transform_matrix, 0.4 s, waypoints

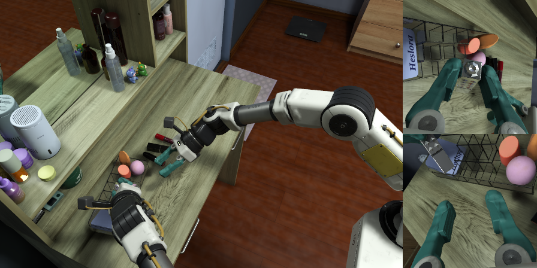R 667 -87 91, 51 70 -50, 69 -68 -24, 34. L 716 31 122, 62 -51 -59, -11 -80 59, 18. Camera 389 295 815, 25 -57 -78, -91 -42 1
right matrix: 0.511 0.693 0.509 0.667 0.227 -0.680 0.697 -0.087 0.829 -0.241 -0.505 0.091; gripper: 0.034
left matrix: 0.775 -0.110 0.623 0.716 0.301 -0.803 -0.515 0.031 0.557 0.586 -0.589 0.122; gripper: 0.018

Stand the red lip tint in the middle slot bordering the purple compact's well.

right matrix: 0.669 0.451 0.590 0.676 0.187 -0.871 0.454 -0.138 0.719 -0.193 -0.668 0.079; gripper: 0.020
left matrix: 0.667 -0.012 0.745 0.728 0.265 -0.930 -0.253 0.020 0.696 0.366 -0.618 0.120; gripper: 0.015
